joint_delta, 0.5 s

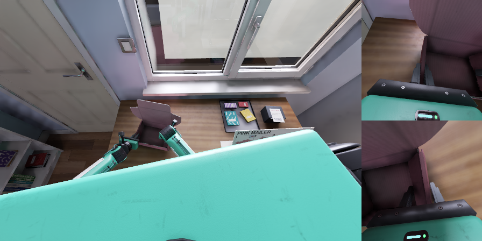R joints -2 -9 -28 88 -14 -77 53, 455 0 38, 25 3 -97, -41 -90 -13, 45. L joints 7 41 -52 93 -19 -20 61, 522 208 55, 74 -34 -58, -42 -91 0, 9. Torso joints 851. Base. Head -12 60. Camera 118 -12 865, 49 -11 -87, -21 -98 0

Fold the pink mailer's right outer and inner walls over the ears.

R489537395475292542648455 L499499501498498503501492 B500500500
